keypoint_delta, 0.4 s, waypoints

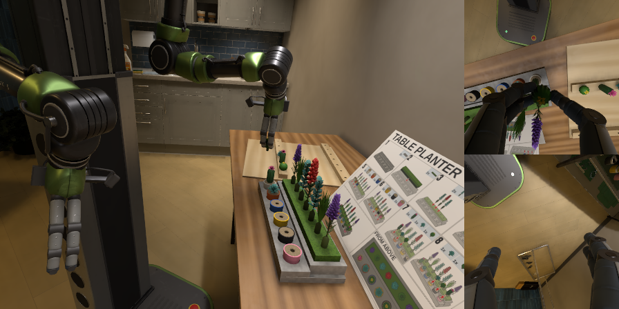R -282 334 345, -9 93 -35, 62 -22 -76, 126, tips 0 -75 146, 12 74 147, -12 74 147. L 131 271 743, -2 100 -2, 33 3 95, 19, tips 0 20 144, 12 -16 146, -12 -16 146. Base. Camera 453, 3 40 92, 100 -6 0

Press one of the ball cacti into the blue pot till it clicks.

R500500500i500500500m500500500 L515535394502499482494499521t500478491i500517493m500520491 B500500500
